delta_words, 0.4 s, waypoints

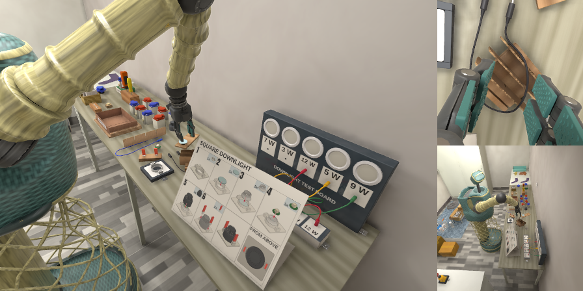R -134 517 917, 11 99 12, 83 -16 54, 45. Base. Camera 685, 2 53 85, 100 -4 0

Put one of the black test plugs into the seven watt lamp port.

R left 69 down 59 away 26 tipnear 5 tipleft 7
